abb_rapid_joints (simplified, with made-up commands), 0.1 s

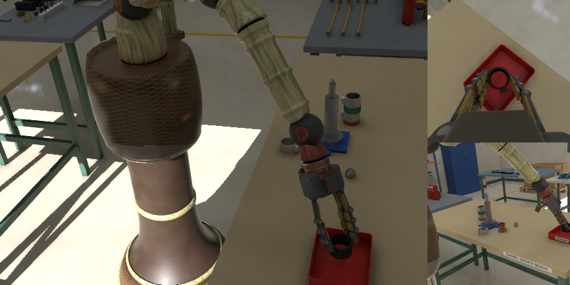R joints 9 65 9 67 -30 12 40, 880 -165 82, 46 -18 -87, -37 -93 0, 54. Torso joints 421. Base. Camera 1309 -980 978, -59 59 -55, 74 66 -9
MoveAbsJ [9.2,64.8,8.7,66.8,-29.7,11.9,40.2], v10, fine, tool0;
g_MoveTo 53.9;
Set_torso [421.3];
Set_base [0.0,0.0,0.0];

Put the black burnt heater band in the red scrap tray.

MoveAbsJ [9.8,69.1,8.8,62.7,-30.5,11.0,40.4], v300, fine, tool0;
g_MoveTo 42.9;
Set_base [0.1,0.0,0.0];
